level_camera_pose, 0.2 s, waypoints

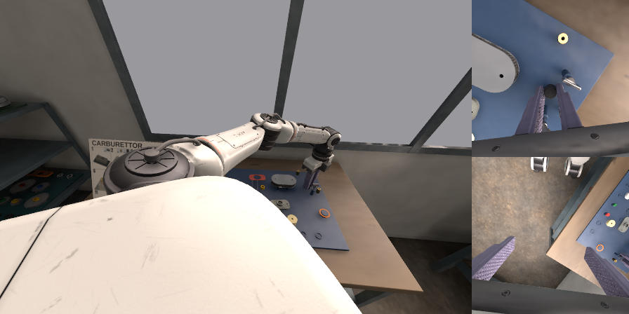R 347 162 46, 0 100 0, -34 0 94, 128. L 336 556 501, 0 100 0, 85 0 53, 22. Base. Head 70 38. Camera 585, 0 61 79, 100 0 0
R587540261500600500466500594128 L584639375500600500585500553022 B500500500 E500500

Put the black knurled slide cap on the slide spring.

L584636375500600500584500554000
